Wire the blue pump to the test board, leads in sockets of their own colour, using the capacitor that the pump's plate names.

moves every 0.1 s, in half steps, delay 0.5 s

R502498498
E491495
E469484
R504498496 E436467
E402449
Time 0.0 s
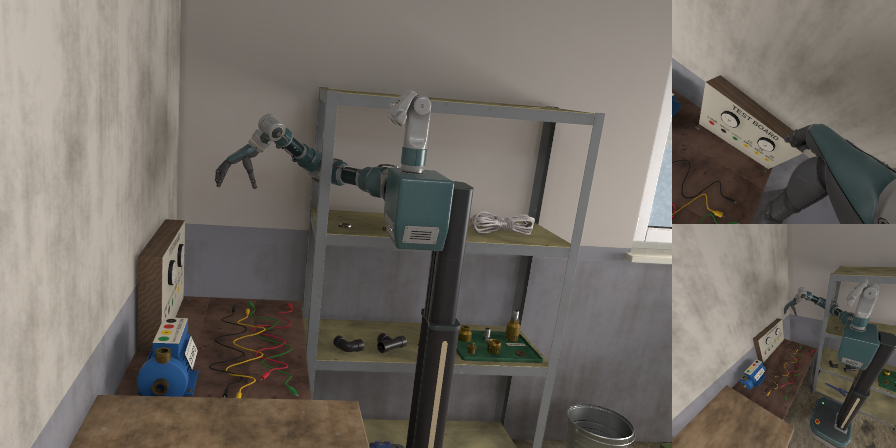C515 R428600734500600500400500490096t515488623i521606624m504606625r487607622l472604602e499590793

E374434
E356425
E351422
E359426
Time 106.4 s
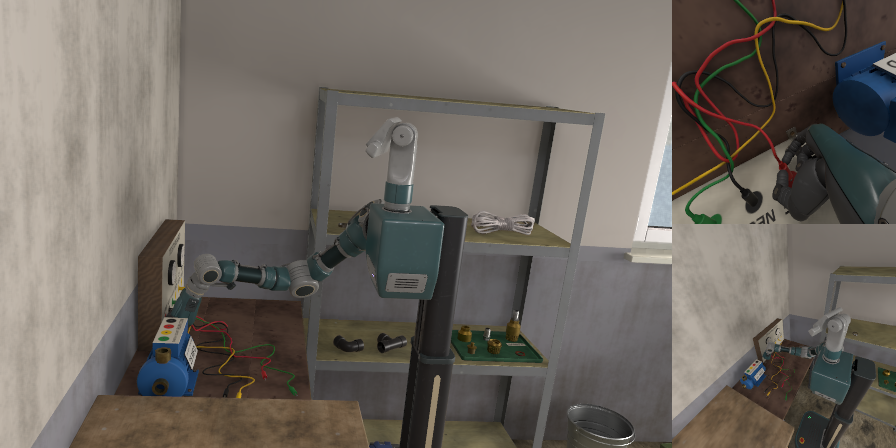C515 R394698676436553555508576436002t517534606i518557609m506545563r490543556l478542550e488665702

R499496498i503487492
Rt501513493
hold
hold
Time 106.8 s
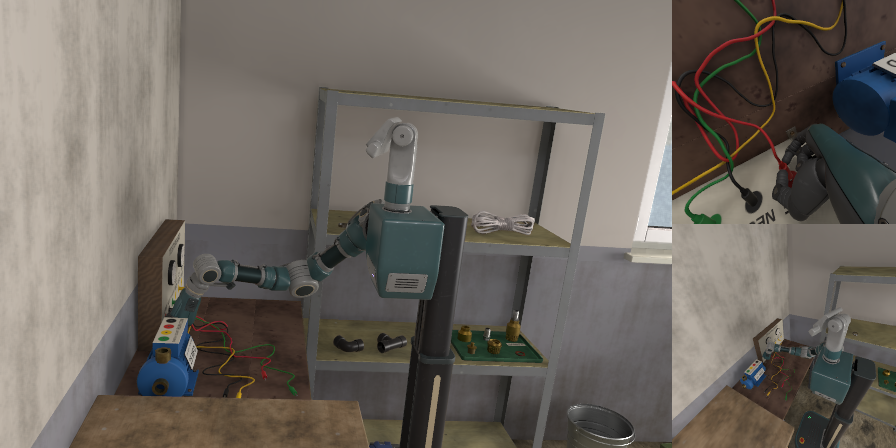C515 R393698676436553555508576436002t518534606i518557608m506545563r490543556l478542550e488665702

hold
hold
hold
R499498496
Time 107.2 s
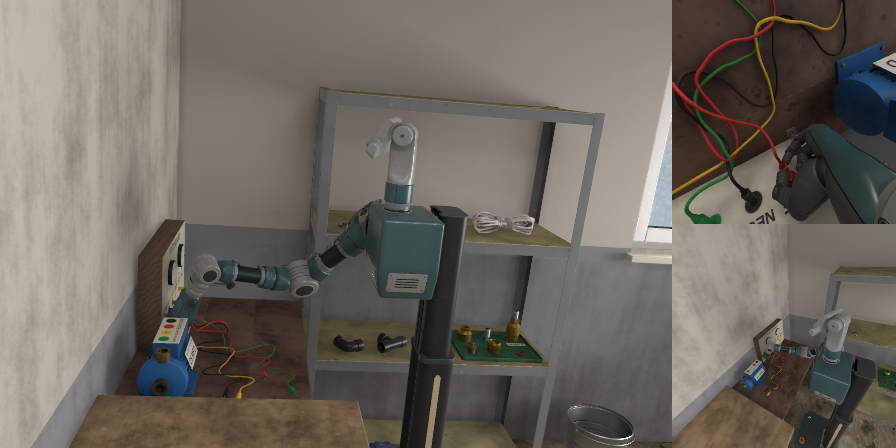C515 R393698676436553555508576436002t518534606i518557608m506545563r490543556l478542550e488665702

hold
R497496497
hold
R495496497
R495498497
R493498498
R493498498
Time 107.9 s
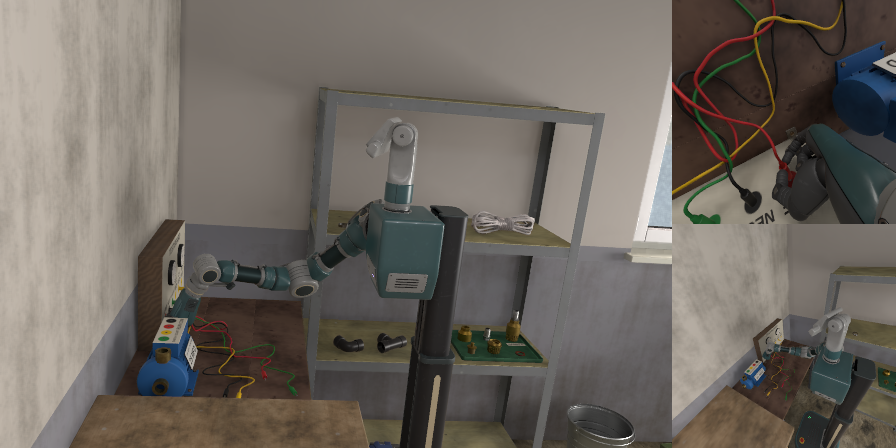C515 R393698676436553555508576436002t518534606i518557608m506545563r490543556l478542550e488665702

R495496497
hold
hold
hold
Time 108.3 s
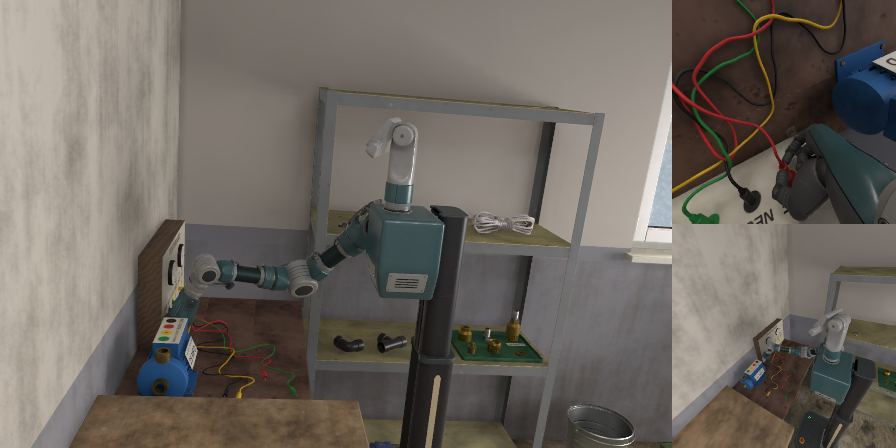C515 R392698676436553555508576436002t518534606i518557608m506545563r490543556l478542550e488665702

hold
R499496498
R504496499t500510495i502490494
Rt500503498i501496498
R504498499t500499500i500501500
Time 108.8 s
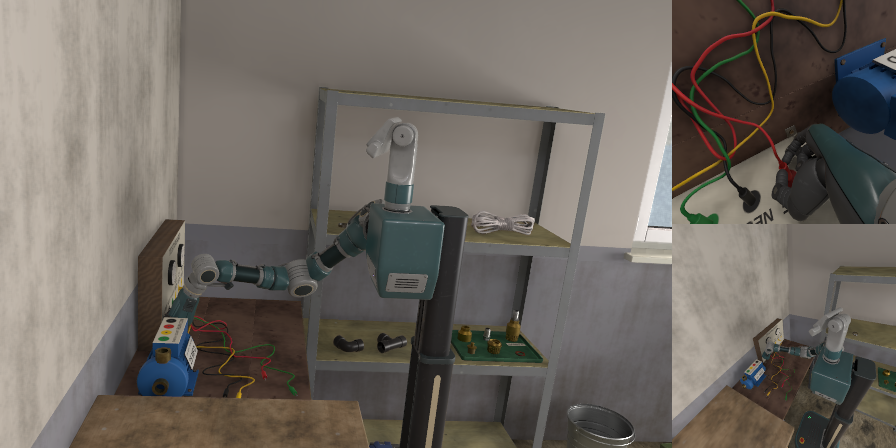C515 R392698676436554555508576436002t518534606i518557608m506545563r490543556l478542550e487665701

hold
Rt500497501i499502500
Rt500497501i499503500
Rt500494501i499507500m500499502r500499502l500499501
Rt500497499i500505499m500499505r500497503l501497503
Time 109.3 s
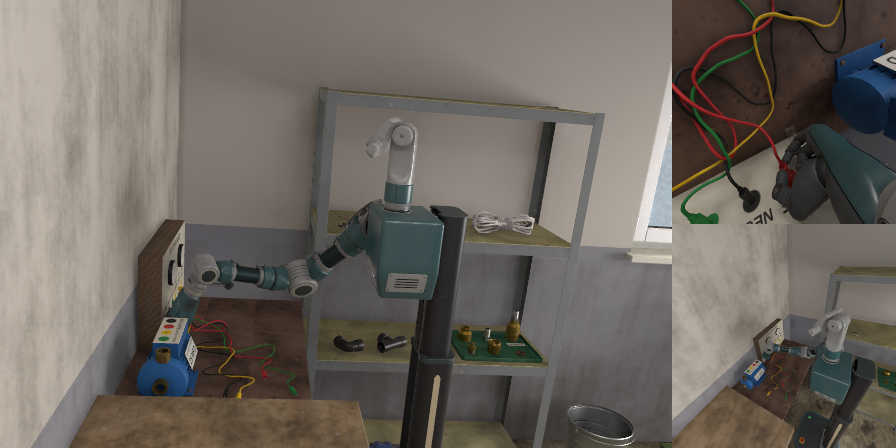C515 R392698676436553555508576436003t518534606i519557608m506545563r490543556l478542550e488665702

Rt500500499i500503499m500500506r500498506l500499504
Rm500500506r500499504l501498504
Rm500500506r500500503l501499505
Rm500499505r500500502l501499504
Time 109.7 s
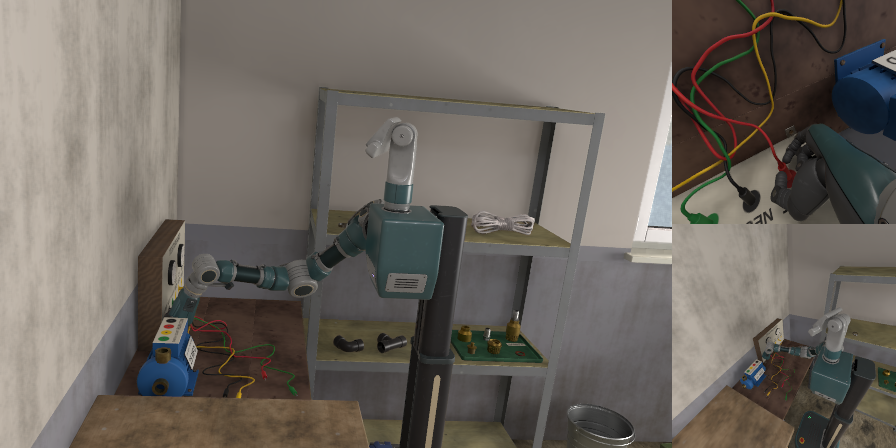C515 R392698675436553555508576436008t518530607i518561609m506545563r490542556l478542551e488665702

R504498499501498502500r500500502l500500504
R506498498500490508500t499500500r500500502l500500502
R508500500498482515500m500500501r500500502
R520500502499478517500r500500502
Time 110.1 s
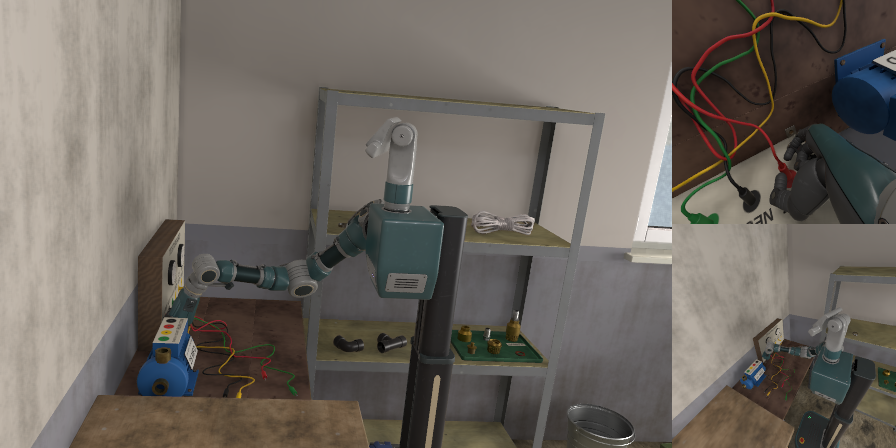C515 R392698676436553555508576436010t518530606i518564608m506544570r490540561l479539556e488665702

R526498503499478519500r500500502
R521498500500486513500
hold
hold
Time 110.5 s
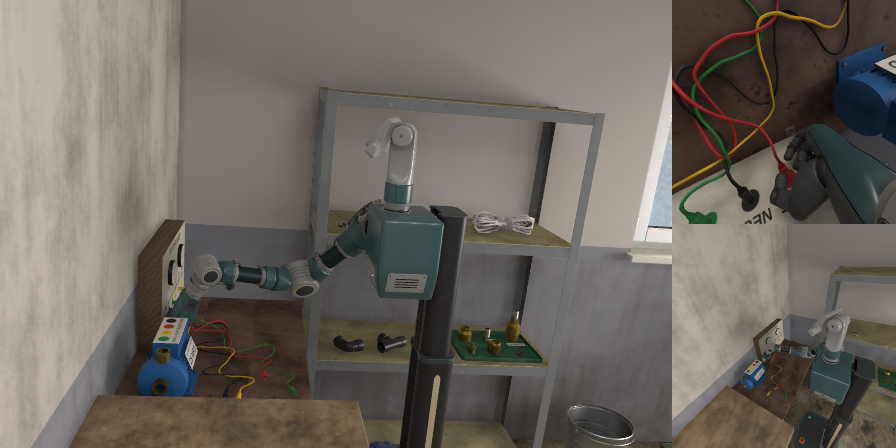C515 R393698675430550551508576436009t518530606i518564608m506543574r490540564l478539559e491666705

hold
R501500502
R497500505t500503500i500497500
Rt500505500i500495500
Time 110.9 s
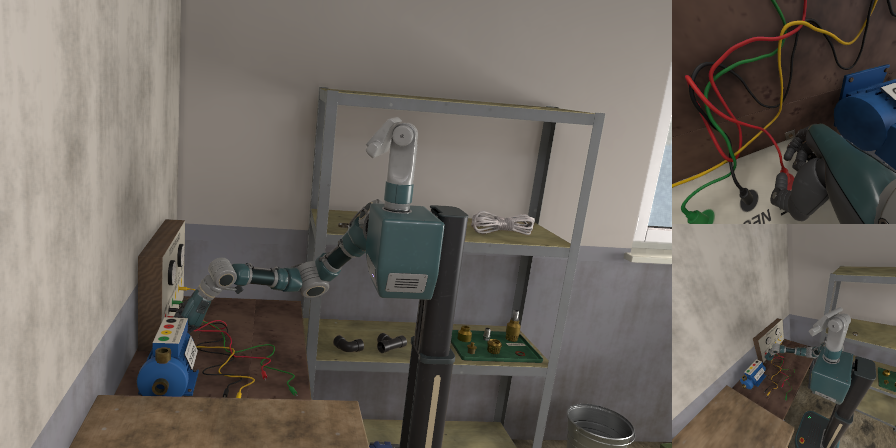C515 R396697676421544543508577436009t517530606i518564608m506543574r490540566l479539559e497668711

hold
Ri500495500
Ri500495500
Rt500501500i501495500
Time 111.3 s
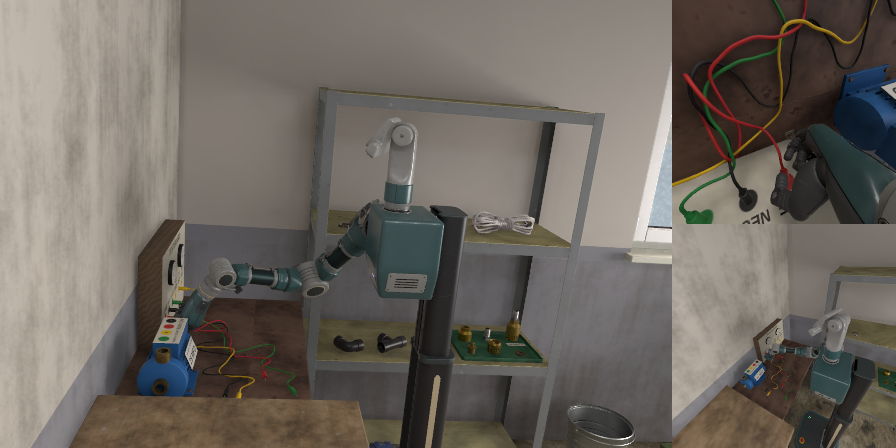C515 R396698676421544543508577436009t517530606i518564608m506543574r490540566l479539559e497668711

Rt500502500i501495500
Rt500503500i501495500
Rt500503500i500498500
Rt500502499i500497498
